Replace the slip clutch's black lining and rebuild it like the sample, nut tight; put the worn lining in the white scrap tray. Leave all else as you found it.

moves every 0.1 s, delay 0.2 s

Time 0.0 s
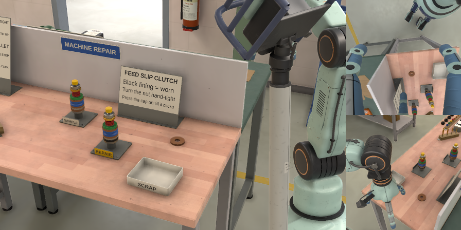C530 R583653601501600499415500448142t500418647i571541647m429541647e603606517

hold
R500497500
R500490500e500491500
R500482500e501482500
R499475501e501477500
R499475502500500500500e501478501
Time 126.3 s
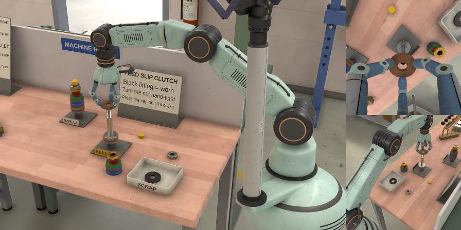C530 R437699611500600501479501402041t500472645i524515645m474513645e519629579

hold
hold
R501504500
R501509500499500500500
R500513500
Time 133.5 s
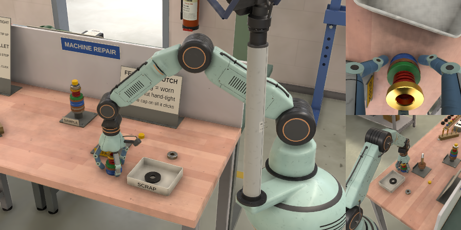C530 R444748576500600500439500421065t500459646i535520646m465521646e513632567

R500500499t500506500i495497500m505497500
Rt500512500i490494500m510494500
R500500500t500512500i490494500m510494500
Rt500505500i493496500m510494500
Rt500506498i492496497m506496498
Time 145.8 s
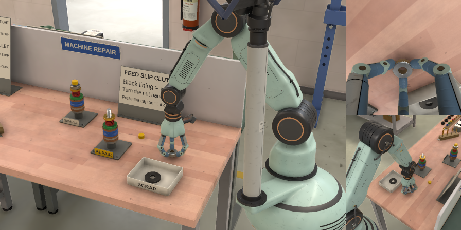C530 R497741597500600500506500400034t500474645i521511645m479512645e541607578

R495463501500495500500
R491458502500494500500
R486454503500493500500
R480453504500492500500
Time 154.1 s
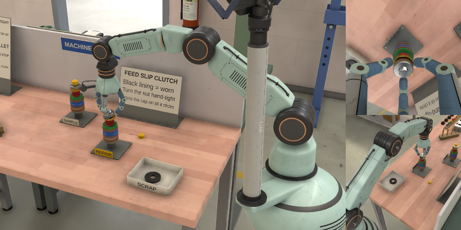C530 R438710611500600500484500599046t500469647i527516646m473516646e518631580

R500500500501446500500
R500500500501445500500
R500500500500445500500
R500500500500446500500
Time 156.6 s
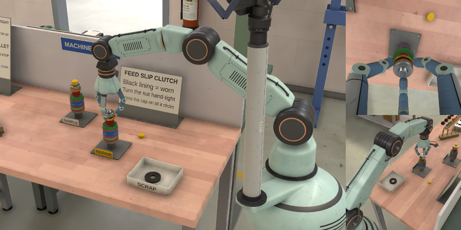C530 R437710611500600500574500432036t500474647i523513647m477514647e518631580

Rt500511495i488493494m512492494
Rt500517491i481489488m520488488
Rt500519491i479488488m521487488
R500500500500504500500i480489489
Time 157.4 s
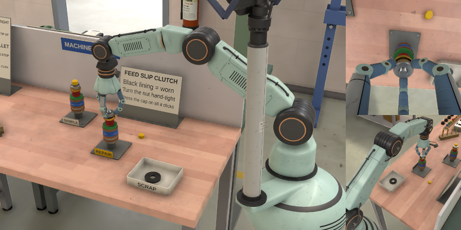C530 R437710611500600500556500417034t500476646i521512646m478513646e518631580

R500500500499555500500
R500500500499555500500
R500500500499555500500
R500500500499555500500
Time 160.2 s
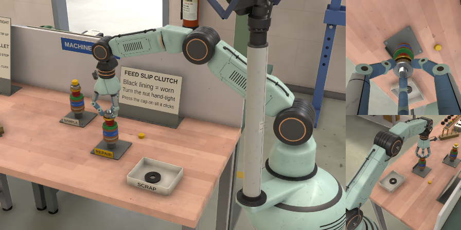C530 R437711611500600500599500513033t500475646i521512646m478512646e518631580

R500499500500499500500t500499500i501500500m499501500
R500499500500495500500t500497500i503501500m498502500
R500500500500488500500t500495500i504502500m496502500
R500500500501474500500t500494500i505503500m495503500
R500500500501461500500
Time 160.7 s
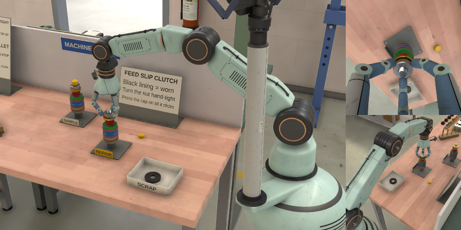C530 R437710611500600500598500519038t500473647i523513646m476513646e518631580

R500500499500452500500m498502500
R500500500500447500500
R500500501501446500500
R500500500501445500500
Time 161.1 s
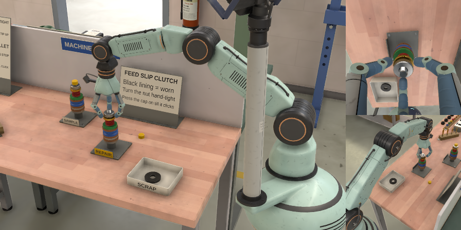C530 R437710611500600500562500579049t500467647i528516646m472516646e518631580

R500500499500446500500
R500500500500446500500
R500500501501445500500
R500500500501446500500
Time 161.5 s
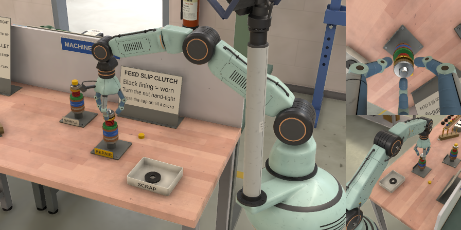C530 R437710610500600500494500600049t500467647i528516646m472516646e518631580

R500500500500445500500
R500500500500446500500
R500500500501445500500
R500500500501445500500
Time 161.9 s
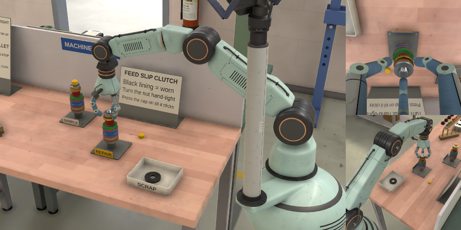C530 R437710611500600500417500555049t500467647i528516646m472516646e518631580

R500500500501445500500
R500500500501445500500
R500500500500445500500
R500500500500445500500
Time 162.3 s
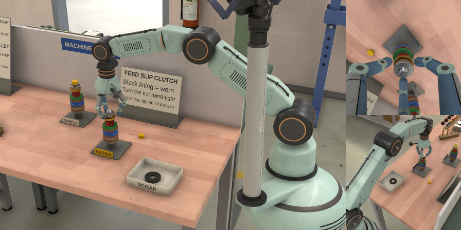C530 R438710611500600500403500475049t500467647i528516646m472516646e518631580

R500500500501446500500
R500500500501446500500
R500500500501446500500
R500501500501445500500
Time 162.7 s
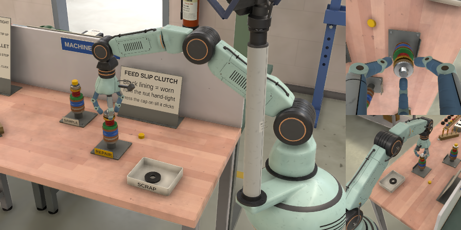C530 R437710611500600500453500412049t500467647i528516646m472516646e518631580

R500500500501445500500
R500500500501446500500
R500500500501446500500
R500500500500449500500
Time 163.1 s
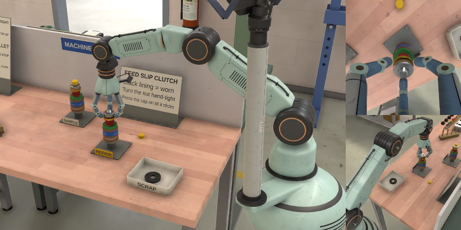C530 R437710611500600500524500403049t500467647i528516646m472516646e518631580

R500500500500467500500
hold
hold
R500500499500500500500
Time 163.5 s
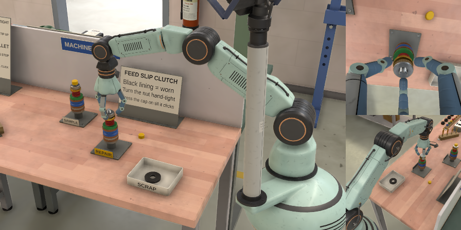C530 R437710611500600500574500432049t500467647i528516646m472516646e518631580

hold
R500500500t500506500i495497500m505497500
Rt500512500i490494500m510494500
Rt500512500
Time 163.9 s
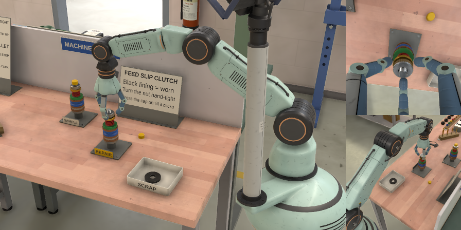C530 R438711610500600500574500433049t500467647i528516646m472516646e518631580

Rt500512500i490494500m510494500
Rt500504498i496498498m504497498
Rt500510494i488493493m513492493
Rt500517490i480488487m520488487
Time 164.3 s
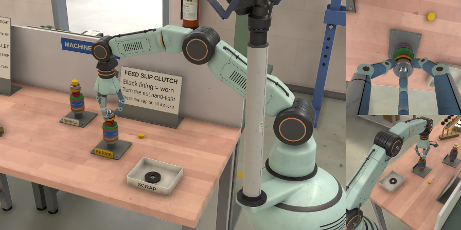C530 R437710611500600500574500432034t500475649i522513648m478513648e518631580

Rt500518491i480488488m521488488
R500499500500504500500
R500499500500523500500
R500499500500543500500
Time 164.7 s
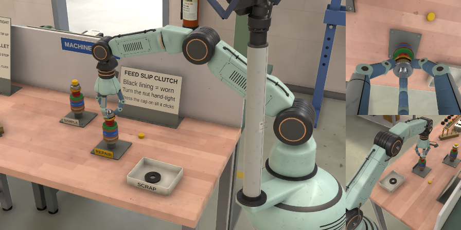C530 R437711611500600500573500432033t500475646i521512646m479512646e518631580

R500499500499553500500m519487489
R501499500499554500500
R501499500499556500500
R500499500499555500500
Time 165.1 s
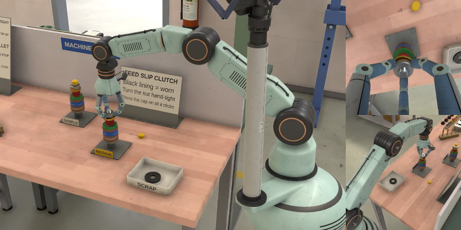C530 R437711611500600500518500402033t500476646i521512646m479513646e518631580

R500499500499556500500
R500499500500556500500
R500499500500555500500
R501500500499554500500
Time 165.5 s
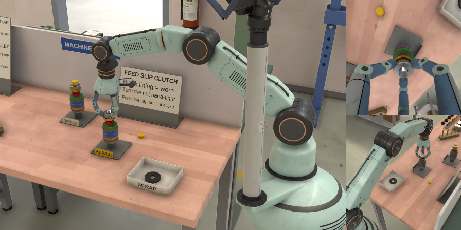C530 R437711611500600500439500421033t500476646i521512646m479513646e518631580

R501500500499556500500
R500499500499556500500
R500499500499555500500
R500500500499554500500
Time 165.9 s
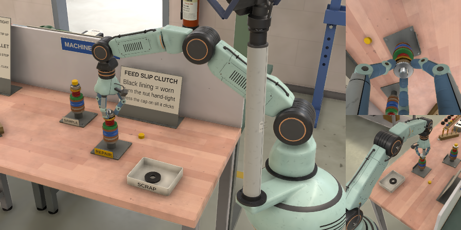C530 R437711611500600500400500492033t500476646i521512646m479513646e518631580

R500500500499556500500
R501499500499555500500
R501500500500555500500i479490489m519486489
R500500500500554500500
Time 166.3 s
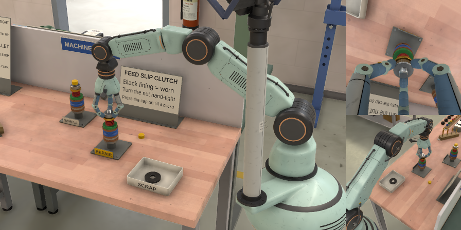C530 R437711611500600500427500568033t500476646i521512646m479513646e518631580

R500499500499555501500
R500500500499556501500
R500500500500555500500
R500500500500555500500
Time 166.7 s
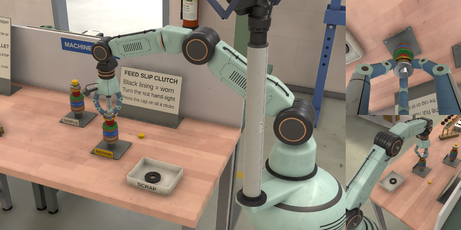C530 R437711611500600500500500600033t500476646i521512646m479513646e518631580

R500500500499556500500
R501500500499555500500
R501500500499555500500
R500500500500550500500
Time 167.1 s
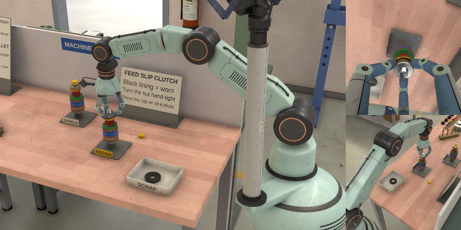C530 R437711611500600500581500558033t500476646i521512646m479512646e518631580

R500500500500532500500
hold
hold
hold
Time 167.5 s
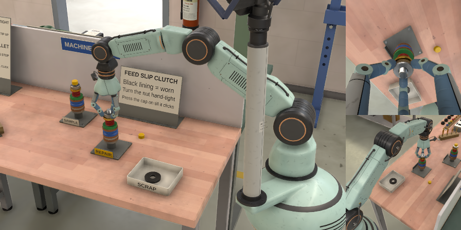C530 R437711611500600500599500513033t500476646i521512646m479512646e518631580

R501499500t500509497i489494496m510493496
Rt500501500i499500500m501500500
R500498500500495500500t500498500i502501500m498501500
R500499500500488500500t500496500i503502500m497502500
R500500500501475500500t500494500i505503500m495503500
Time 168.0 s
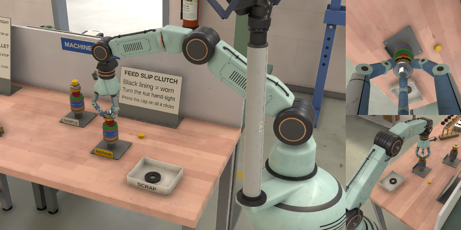C530 R438711611500600500599500514035t500474647i522513646m478513646e518631580

R500500500501461500500t500494500i506503500m495504500
R500500500500451500500t500497500i504502500m496502500
R500500500500446500500
R500500500501446500500
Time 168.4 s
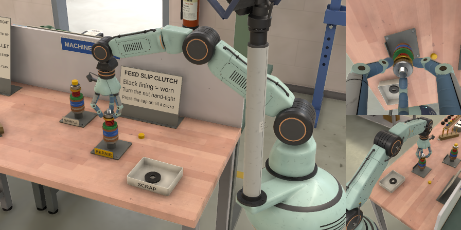C530 R438711611500600501583500556047t500468647i527516646m473516646e518631580

R500500500501445500500
R500500500500445500500
R500500500500445500500
R500500500501446500500
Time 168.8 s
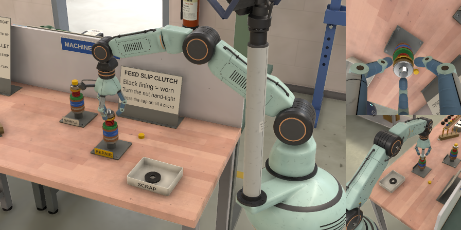C530 R438711611500600500514500599049t500468647i528516646m472516646e518631580

R500500500501446500500
R500500500500445500500
R500500500500445500500
R500500500501446500500
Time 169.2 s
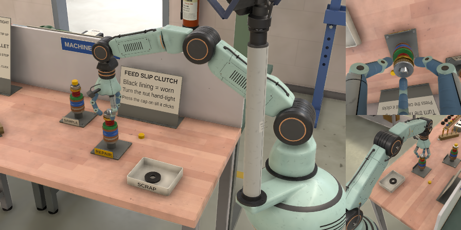C530 R438711611500600500437500578049t500468647i528516646m472516646e518631580

R500500500501445500500
R500500500501445500500
R500500500501445500500
R500500500500445500500
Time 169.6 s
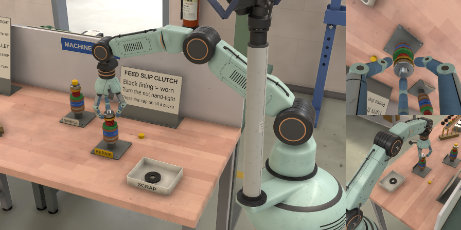C530 R438711611500600500400500496049t500468647i528516646m472516646e518631580

R500500500500446500500
R500500500501445500500
R500500500501445500500
R500500500501445500500
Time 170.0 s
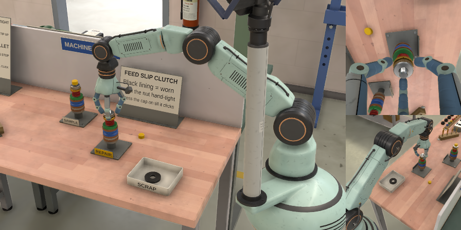C530 R438711611500600499428499431049t500468647i528516646m472516646e518631580

R500500500501446500500
R500500500501446500500
R500500500501445500500
R500500500501446500500
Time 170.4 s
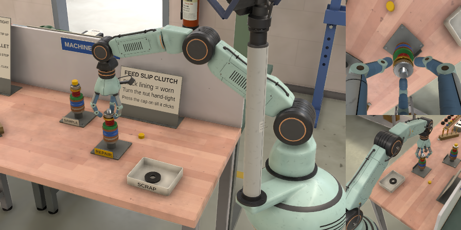C530 R438711611500600500513500401049t500468647i528516646m472516646e518631580

R500500500500449500500
R500500500500467500500
hold
hold
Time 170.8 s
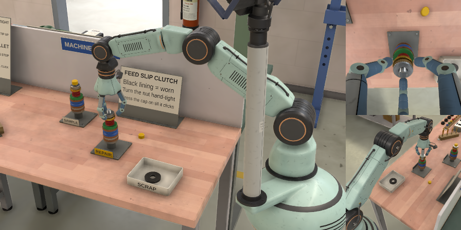C530 R438711611500600500573500431049t500468647i528516646m472516646e518631580

R500500500500500500500
hold
Rt500506500i496497500m505497500
Rt500512500i490494500m510494500
Rt500512500m510494500
Rt500509500i490495500m510494500
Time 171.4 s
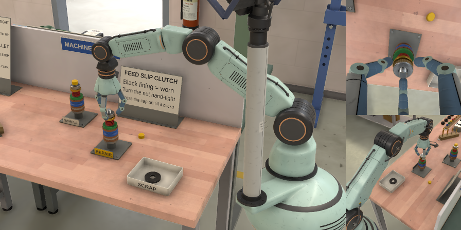C530 R438711611500600500574500433040t500473647i525514646m475514647e518631580

Rt500505497i497498498m505497497
Rt500511495i488493494m514492493
Rt500518490i481489488m521488487
Rt500519491i479488488m522487487
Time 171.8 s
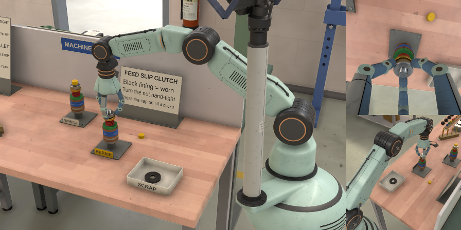C530 R437711611500600500574500433035t500475647i522512647m477513647e518631580

R500500499500504500500i480488489m522488488
R500500499500523500500
R500500500500543500500m521487489
R501500500499553500500i479490489m520486489
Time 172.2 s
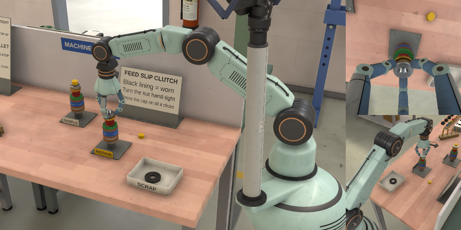C530 R437711611500600500569500428033t500476647i522511646m479513646e518631580

R501500500499555500500
R500500500499556500500
R500500500499556500500
R500500500499555500500
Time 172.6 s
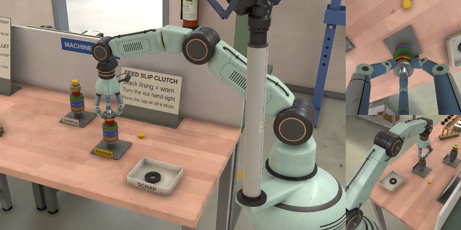C530 R437711611500600500497500400033t500476646i521512646m479513646e518631580

R500500500499555500500
R500500500499555500500
R500500500500555500500
R500500500500555500500
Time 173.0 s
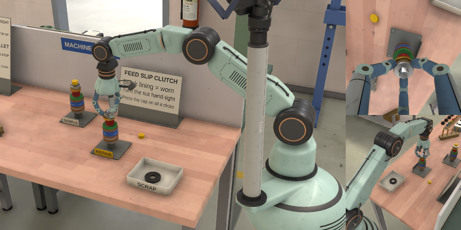C530 R438711611500600500418500443033t500476646i522512646m479513646e518631580

R500500500499555500500m519485488
R500500500499555500500
R500500500499555500500
R500500500499554500500
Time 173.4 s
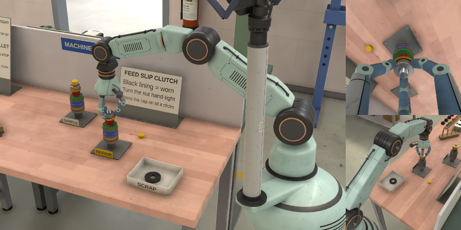C530 R438711611500600500401500513033t500476646i522512646m479513646e518631580

R500500500499555500500
R500500500500555500500
R500500500500555500500
R500500500500554500500
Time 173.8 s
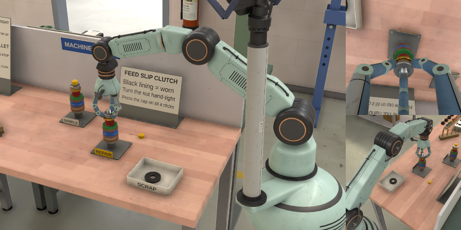C530 R437711610500600500452500588033t500476646i522512646m479513646e517631580

R500500501500555500500
R501500500500555501500i479490489m519485489
R501500500499555501500
R500500500499555500500
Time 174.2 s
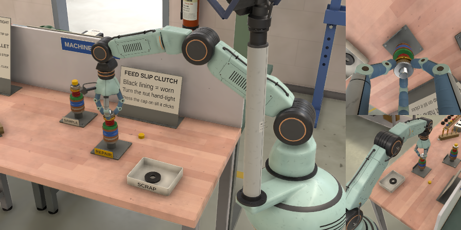C530 R437711610500600500522500598033t500476646i522512646m479513646e518631580

R500500500500555499500
R501500500500555500500
R501500500499551500500
R501500500499533500500
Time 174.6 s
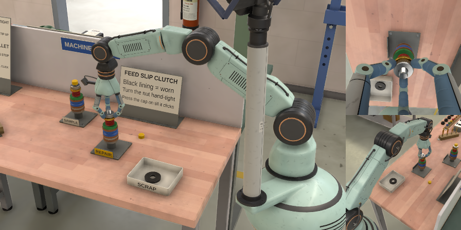C530 R437711611500600500586499550033t500476646i522512646m479513646e518631580

R501500500500512500500
hold
hold
R500499500t500514495i484493493m514488493
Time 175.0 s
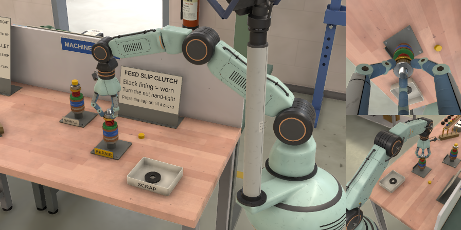C530 R437711611500600500599500513033t500476646i521512646m479512646e518631580

R500499500500499500500t500505498i494497498m505496498
R501499500500495500500t500499500i501500500m499500500
R501499500500488500500t500497500i503501500m498502500
R500499499500474500500t500496500i504502500m496503500
R500500499501460500500t500494500i506504500m495504500
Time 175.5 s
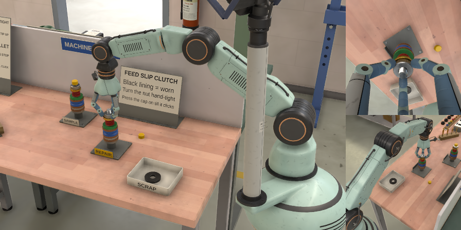C530 R438711611500600500598500518036t500473647i523512646m477512646e518631580

R500500500501451500500m496503500
R500500500501447500500i503502500
R500501500500445500500
R500500500500445500500
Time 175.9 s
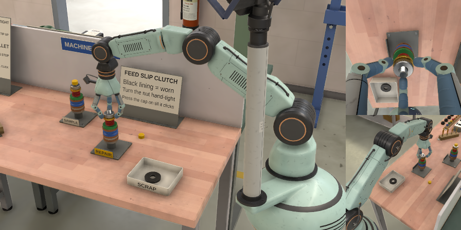C530 R438711611500600501562500579049t500467647i528516646m472516646e518631580

R500500501501446500500
R500500500501446500500
R500500500500445500500
R500500500500446500500
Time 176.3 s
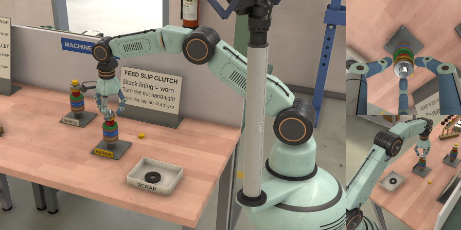C530 R438711611500600501494499600050t500467647i528516646m472516646e518631580

R500501500500445500500
R500500500501445500500
R500500500501445500500
R500500500501446500500
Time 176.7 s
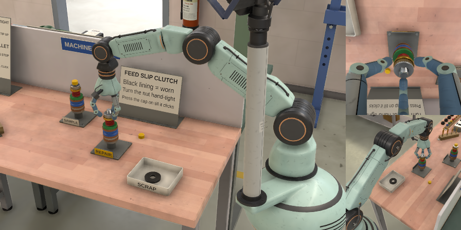C530 R438711611500600500416500554050t500467647i528516646m472516646e518631580

R500501500501445500500
R500500500500445500500
R500500500500445500500
R500500500501444500500
